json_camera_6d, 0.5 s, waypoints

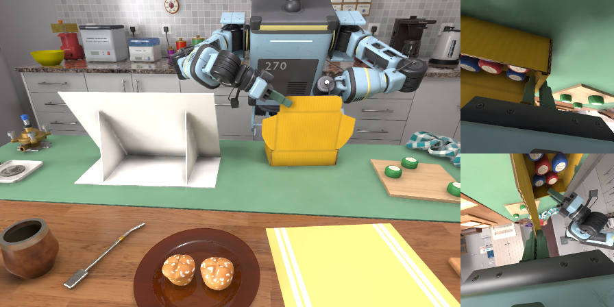R 169 -151 814, 87 43 23, -2 -45 89, 2. L 345 -35 957, 2 98 -21, 100 -1 2, 10. Base. Camera 442, 0 -90 -44
{"right": {"position": [0.169, -0.151, 0.814], "rotation": [-0.488, 0.786, 0.380, -0.022, -0.446, 0.895], "gripper": 0.002}, "left": {"position": [0.345, -0.035, 0.957], "rotation": [-0.022, 0.213, 0.977, 1.000, -0.010, 0.024], "gripper": 0.010}, "base": [0.000, 0.000, 0.000]}

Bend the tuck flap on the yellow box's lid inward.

{"right": {"position": [0.168, -0.150, 0.813], "rotation": [-0.480, 0.832, 0.279, -0.021, -0.329, 0.944], "gripper": 0.004}, "left": {"position": [0.346, -0.034, 0.958], "rotation": [-0.022, 0.213, 0.977, 1.000, -0.012, 0.025], "gripper": 0.007}, "base": [0.000, 0.000, 0.000]}
